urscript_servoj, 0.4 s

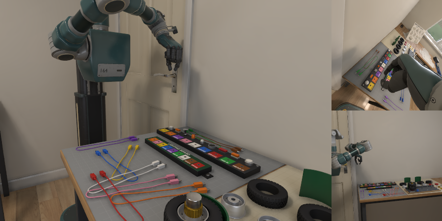R joints 114 -4 -83 114 81 -103 117, 335 183 281, 0 0 -100, 100 0 0, 7, tips 15 30 124, 16 59 125, 6 44 74, -10 40 66, -21 39 60. Torso joints 639. Base. Camera 980 -445 293, -72 66 -21, 67 74 3
servoj([1.9902, -0.0734, -1.4447, 1.9949, 1.4190, -1.7902, 2.0374])
rq_move(237)
set_thumb([0.015, 0.030, 0.124])
set_index([0.016, 0.059, 0.125])
set_middle([0.006, 0.044, 0.074])
set_ring([-0.010, 0.040, 0.066])
set_little([-0.021, 0.039, 0.060])
set_torso([0.639])
set_base([0.000, 0.000, 0.0000])

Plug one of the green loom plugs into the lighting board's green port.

servoj([2.0015, -0.0589, -1.4509, 2.0025, 1.4196, -1.7560, 2.0166])
rq_move(255)
set_thumb([0.016, 0.037, 0.122])
set_index([0.017, 0.053, 0.123])
set_middle([0.006, 0.043, 0.073])
set_ring([-0.010, 0.041, 0.066])
set_little([-0.021, 0.039, 0.058])
set_torso([0.638])
